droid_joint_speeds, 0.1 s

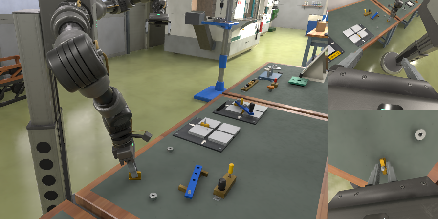R joints 66 83 -129 129 -16 -44 -69, 262 -446 30, 27 -2 -96, -9 -100 0, 19. L joints 94 64 -75 107 -72 48 -131, 448 275 410, -15 -76 -63, -98 19 1, 110. Torso joints 873. Base. Camera 202 -1234 610, 18 90 -40, 98 -18 4

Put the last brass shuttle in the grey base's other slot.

[0.00, 0.00, 0.00, 0.00, 0.00, 0.00, 0.00, 1.00, 0.00, 0.00, 0.00, 0.00, 0.00, 0.00, 0.00, 0.00, 0.000, 0.000, 0.000, 0.00]
